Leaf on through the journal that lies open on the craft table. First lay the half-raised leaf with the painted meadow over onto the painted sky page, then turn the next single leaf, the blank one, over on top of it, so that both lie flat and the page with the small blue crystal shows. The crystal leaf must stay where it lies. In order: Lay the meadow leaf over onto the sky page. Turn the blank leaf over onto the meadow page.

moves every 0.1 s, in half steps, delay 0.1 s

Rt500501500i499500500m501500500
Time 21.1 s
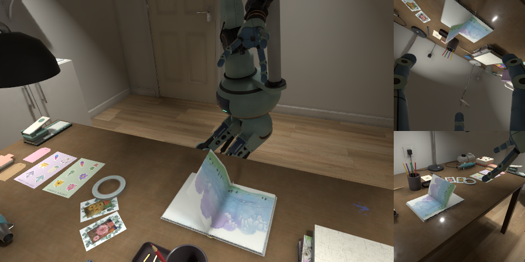C532 R536551420476555420595495468142t500418647i571541647m429541647e528466538

R487510503503506495500t500512500i490494500m510494500
R467524511509516489500
R445538516514528480500t500510499i491495499m509495499
R427550516518540469500t500507499i491495499m509495499
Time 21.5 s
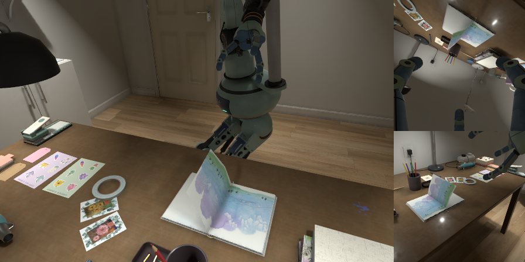C532 R529556422472562426590489457123t500430647i560535647m440535647e528466537

R423552512517546461500t500506500i490495500m510494500
R425550505514550458500t500505500i490494500m510494500
R432542498511550458500t500506500i489494500m511494500
R438534493508548461500t500507500i490494500m510494500
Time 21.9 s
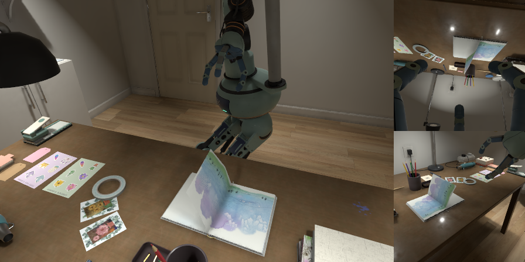C532 R512567424471577444562471427099t500438646i548528647m452528647e528467530

R444530488504546462500t500508500i490494500m510494500
R447528482502546463500t500509500i490494500m510494500
R450526480502546463500t500509500i490494500m510494500
R453524474501546462500t500509500i490494500m510494500
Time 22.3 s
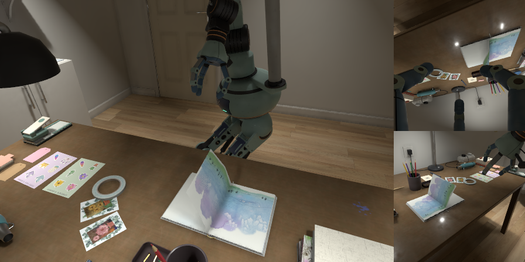C532 R500574421477586455524460411074t500449646i536521647m464521647e525470520

R458522470498544462500t500511500i496497500m504498500
R460522466498542462500t500512500i496497500m505498500
R463522461498542459500t500512500i497498500
R468522454499540456500t500503499i493496498m507496498
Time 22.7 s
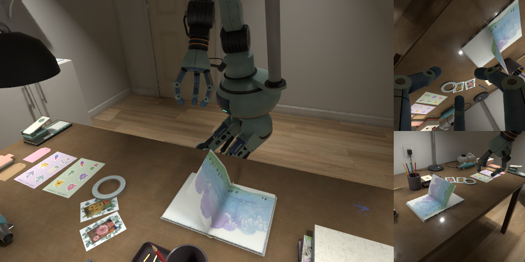C532 R491579414489591460482459411054t500463647i530517647m470517647e519474510

R471520446499538453500t500512496i480489493m519488493
R474518437498538449500t500505499i494497498m505496498
R475514429497538445500t500513497i489494496m511494496
R475514423495536440500t500496503i511506504m489507504
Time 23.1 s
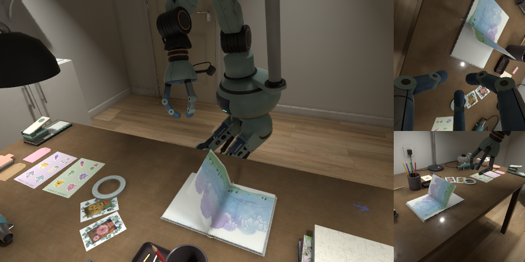C532 R486583401513590459444472422030t500472644i518510643m482510643e510484497

R478518423500530439500
R478524426505526439500t500493502
R483532438514524443500
R490540455520518447500
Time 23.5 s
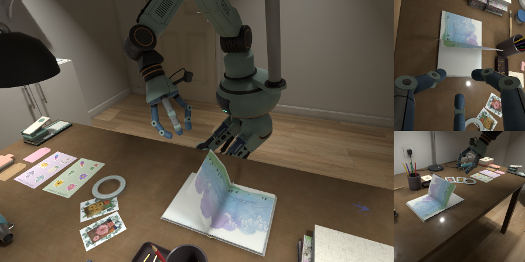C532 R482588386542580457423506436049t500467646i528516647m472516647e498504482

R499540474523510459500i501501500
R504536489522506470500
R505524496515504484500
hold
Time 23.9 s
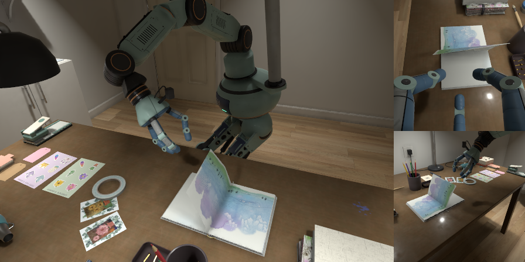C532 R482595382557575466424533444050t500467646i529516647m471517647e492522474

hold
R506502500
R519520497
R534536494
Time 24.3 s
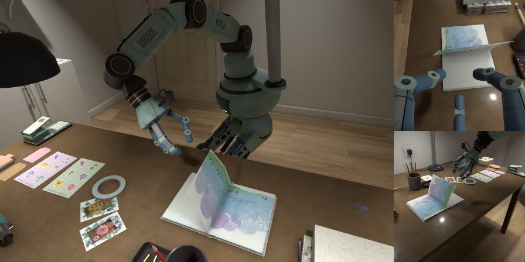C532 R484597382558574466424533444050t500467646i529517647m471517647e493522473

R546546492500502500500
R549546492
R557538490499506498500
R565526486499512498500
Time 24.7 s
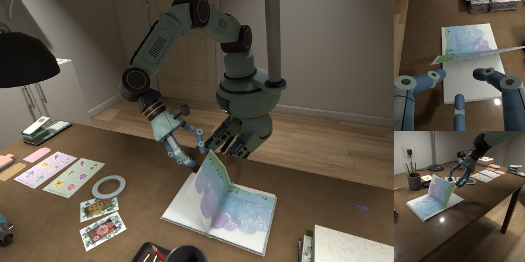C532 R495607380557574465423534446050t500467646i529517647m471517647e496521471

R571510481500520500500
R571500475500528500500
R568502472499530498500
R566510472499526498500
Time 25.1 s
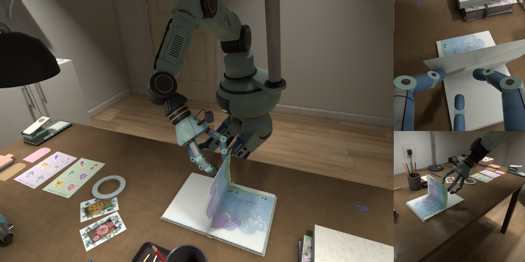C532 R510608374550573454415534460050t500467646i529517647m471517647e504513471

R560520471500522500500
R553526472500520500500
R544530477500516500500
R534526484501512502500
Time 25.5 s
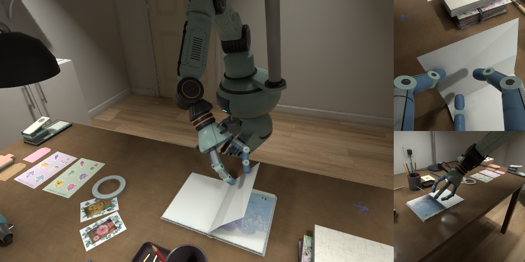C532 R522613368543573447410534473050t500467646i529517647m471517647e511513468

R519516491501508502500
hold
R500500500
hold
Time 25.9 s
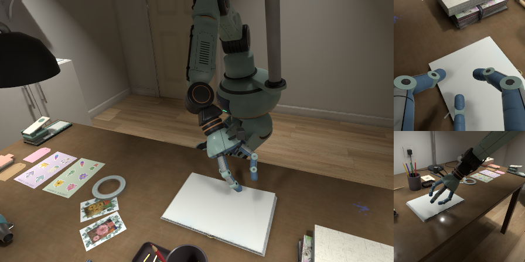C532 R524615367541574446409534477050t500467646i529517647m471517647e512513467

hold
R474500512499490498500
R444498528497480497500
R425498536496474495500
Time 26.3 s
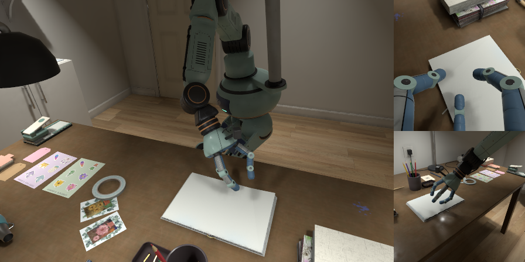C532 R520615369544573448410534472050t500467646i529517647m471517647e511514467

R422500539495472494500
R417504541495472494500
R412508542493472492500
R418512540493476492500
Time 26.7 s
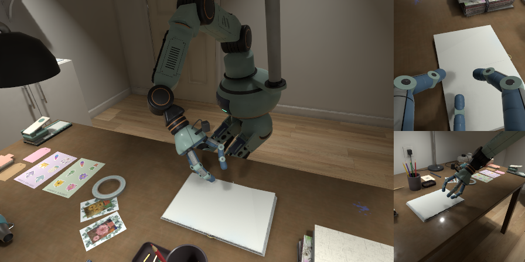C532 R501616379558569457421536451050t500467646i529517647m471517647e496522470

R427516538495480494500
R440518529498486494500
R458518518500492497500
R478512508500496500500
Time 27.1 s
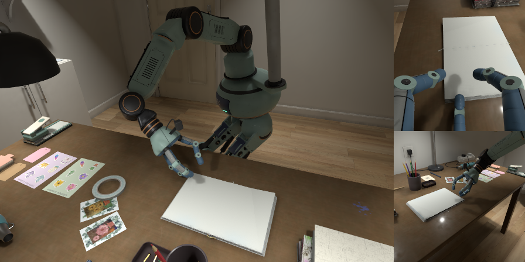C532 R488619386565566462428538442050t500467646i529517647m471517647e488532472

R494504502
hold
hold
R503508500
R503516500
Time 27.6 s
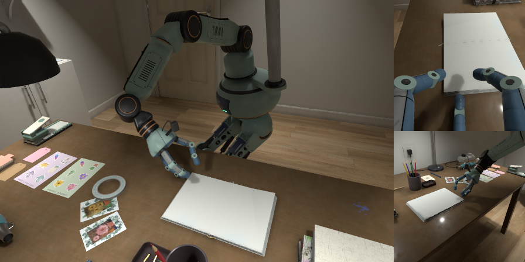C532 R487620387565566462428538441050t500467646i529517647m471517647e488533472

R504516499
R504510499
R506504498
R507502496m499500500
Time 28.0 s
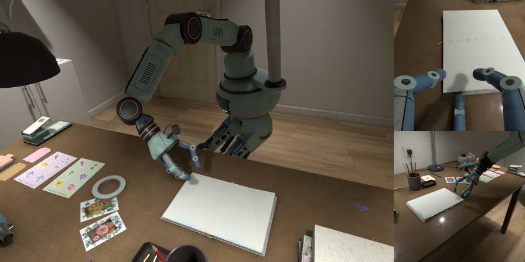C532 R488622386565566462428537441049t500467646i529517647m473516646e488534471

R507500496
R509500498
R509498498
R507498496
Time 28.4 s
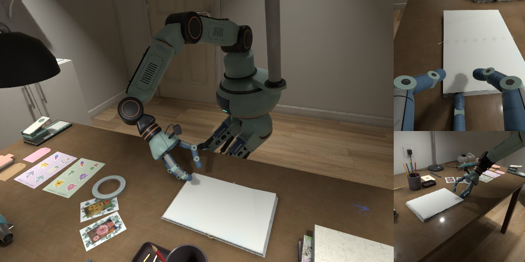C532 R489622386565566463428537441050t500467646i529517647m472516646e488534471

R505496496m499500500
R505494496
R503490497m501500500
R502488499
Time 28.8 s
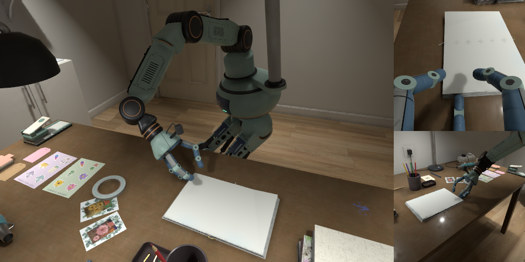C532 R490621385565566463428538441051t500467646i529517647m470517647e489533471

R503488497
R506488498503500503500
R507486496504500507500
R508484493504500510500
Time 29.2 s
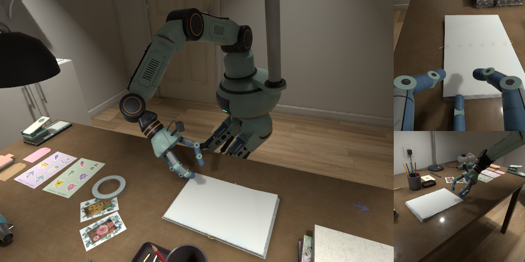C532 R491619385564567463428537442050t500467646i529517647m471517647e491530471

R509484492505500512500
R512486492506500513500
R513488491506500513500
R513488491506500513500
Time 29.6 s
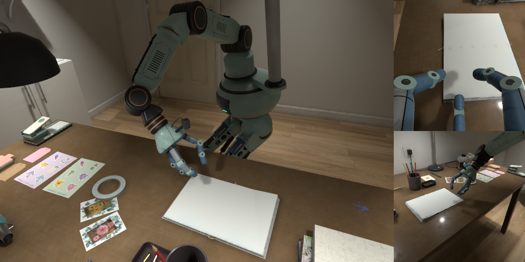C532 R493615383558574466425533443050t500467646i529517647m471517647e494525470

R509490495505500512500
R504490499504500510500
R504494502505500509500
R503494500504500507500
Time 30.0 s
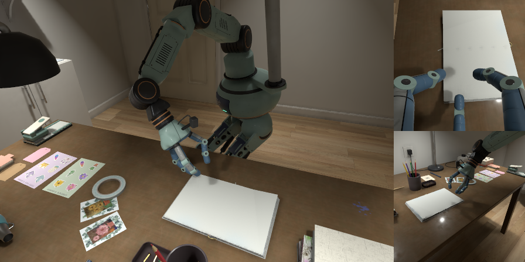C532 R495613382552579468422528444050t500467646i529517647m471517647e497521470

hold
R501496502
R503494500499500496500
R506486498498500491500
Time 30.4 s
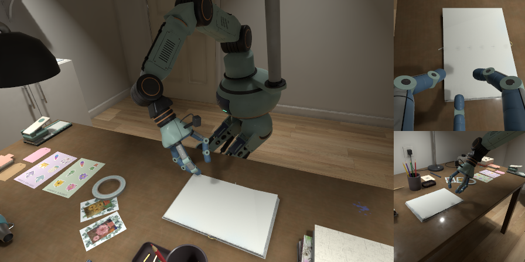C532 R495612382550581469421527444050t500467646i529517647m471517647e498520471

R509478495494500487500
R510474494491500484500
R506482495494500487500
hold
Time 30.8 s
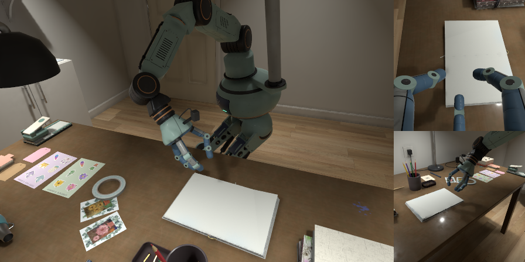C532 R497608381557574466424532443050t500467646i529517647m471517647e497520471

hold
hold
R478508514496500493500
R456520525494500487500
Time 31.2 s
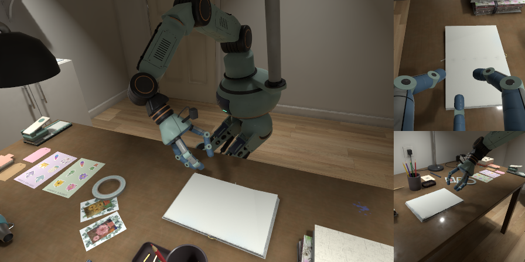C532 R497607381559573465425533443050t500467646i529517647m471517647e495521472

R453532525494500484500
R466542519495498488500
R481546512
R488542505499500498500
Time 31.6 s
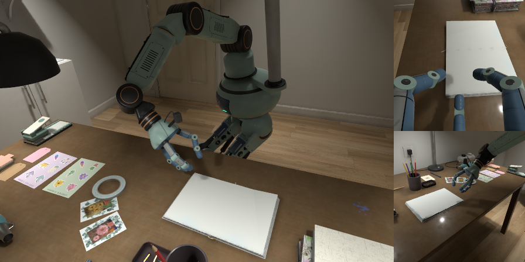C532 R488615386566566463429538441050t500467646i529517647m471517647e489530472

R496526501
hold
hold
hold
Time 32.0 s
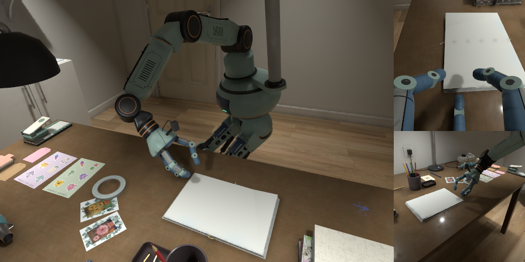C532 R488620387566565463429538441050t500467646i529517647m471517647e488533472

R507508499500504500500
R514516498500506500500
R513514497
R509510498500502500500
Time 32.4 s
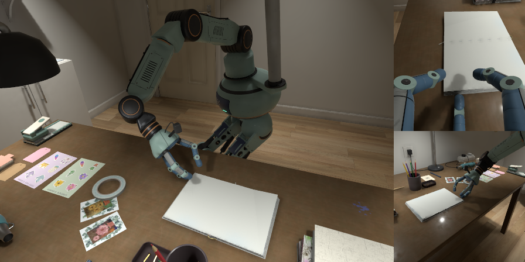C532 R490622386565565461427538443050t500467646i529517647m471517647e489532472

R506504498
R506500498
R507500496
R506498498
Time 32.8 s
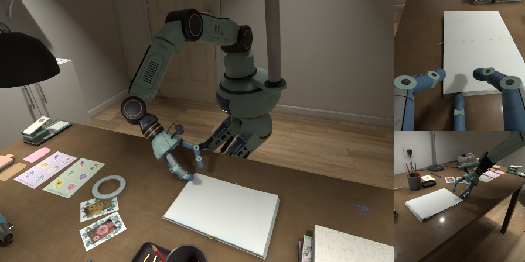C532 R491622386565566461427538443050t500467646i529517647m471516646e489532471

R506498498
R506498498m501500500
R506496498
R503494497
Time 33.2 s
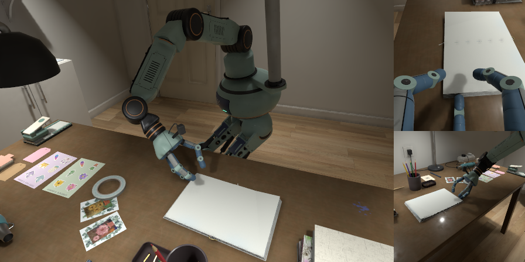C532 R492622385565565461427538443051t500467646i529517647m471517647e490531471

R503492497
R503488497
R503486497501500502500
R505486496503500503500
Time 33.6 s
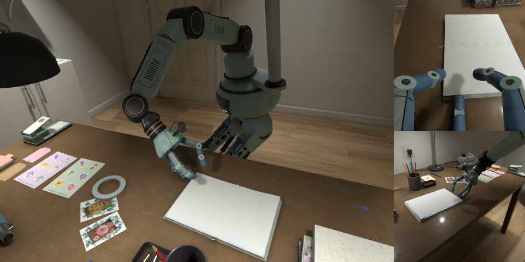C532 R492619385564566461427538443051t500467646i529517647m471517647e490529471

R506486495504500507500
R508486493504500510500
R510484494504500510500
R512486492506500510500
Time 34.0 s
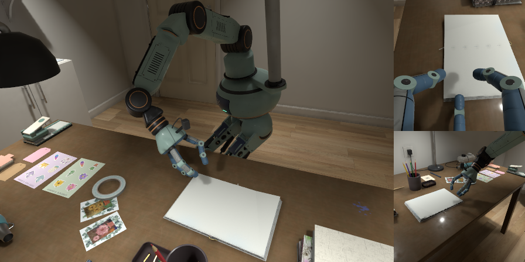C532 R494616383560571462424534444050t500467646i529517647m471517647e493525471

R513488491508500512500
R512488489506500513500
R509490495505500512500
R504490499505500509500
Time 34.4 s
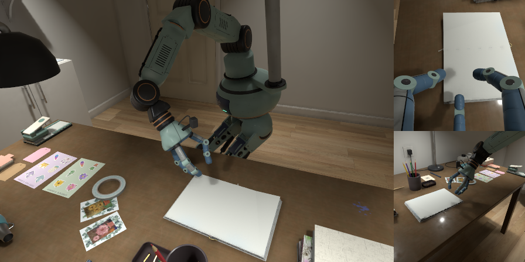C532 R496614382553577466422530446050t500467646i529517647m471517647e497521471

R503492500504500507500
R503496500502500506500
R503498500
R501498502
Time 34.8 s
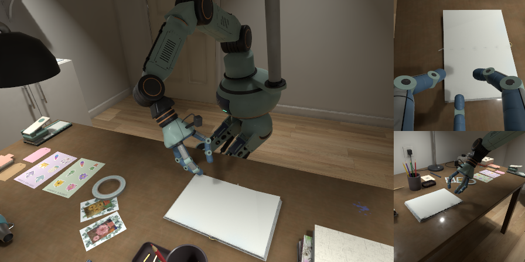C532 R496613382550580467420528446050t500467646i529517647m471517647e498519471

R502492499500500497500
R505486496496500493500
R509478495494500487500
R510472494491500484500
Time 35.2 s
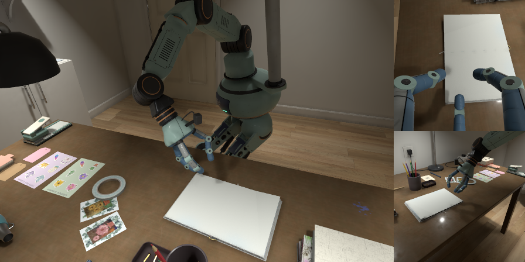C532 R498610381554577466422531446050t500467646i529517647m471517647e498519471

R506480495494500487500
hold
R500500500
hold
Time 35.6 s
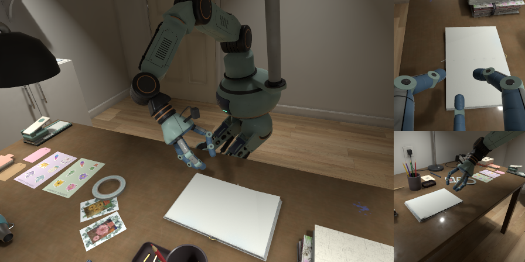C532 R499607380559572464424534445050t500467646i529517647m471517647e497519471

R497502503
R479510513496500495500
R460520524492500488500
R457532527494500487500
R465544520496500490500
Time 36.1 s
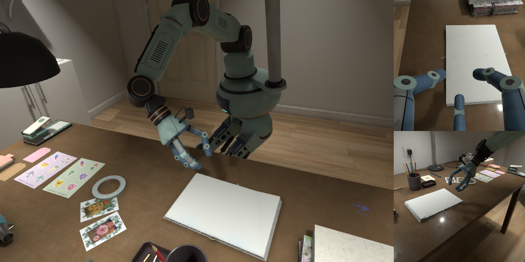C532 R493610384562568461426536444050t500467646i529517647m471517647e492523473

R478548511
R488542505
R496524501
hold
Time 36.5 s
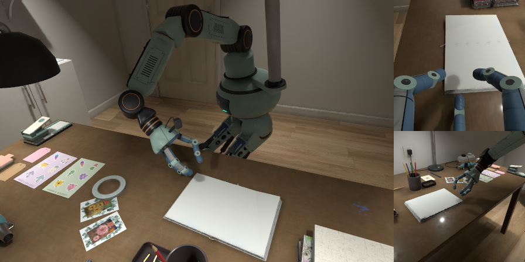C532 R489619386565566461427538443050t500467646i529517647m471517647e489530472

hold
hold
R507510499500502500500
R513518499500504500500
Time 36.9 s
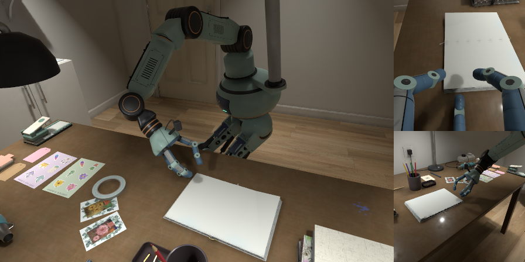C532 R490620386564566460427538444050t500467646i529517647m471517647e489530472

R511518498
R507510496
R505504496
R506500498
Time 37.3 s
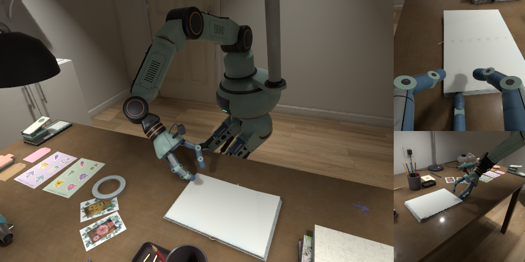C532 R491622386564566460426538445050t500467646i529517647m472516646e490530472

R507498496
R507498496m499500500
R505498496
R505498496
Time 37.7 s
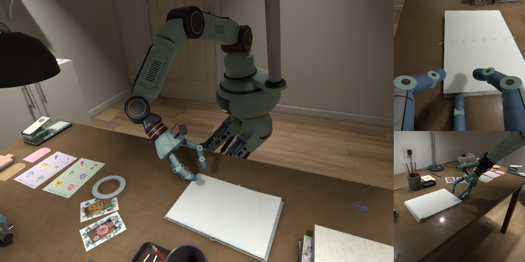C532 R493622385564566460426538445051t500467646i529517647m470517647e490530471

R506496498m501500500
R506494498m502500500
R503492497
R503490497
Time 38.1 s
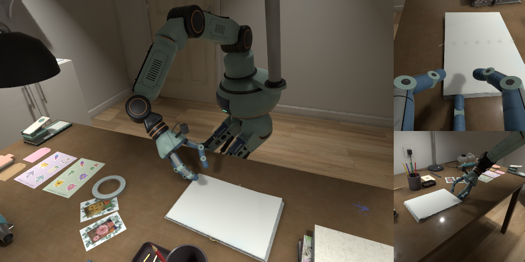C532 R494621385564566460426538445050t500467646i529517647m471517647e491529471

R503486497
R505486496501500504500
R506486495502500506500
R508484493504500507500
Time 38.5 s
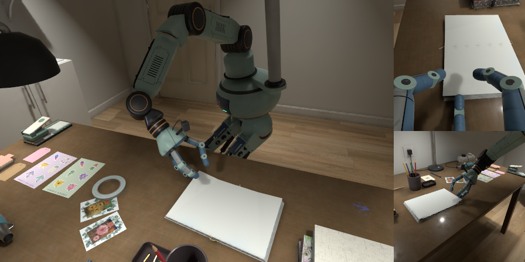C532 R494618384562567460425537445050t500467646i529517647m471516647e492527471

R510486494505500509500
R512486492505500512500
R512488489505500512500
R512490489506500510500
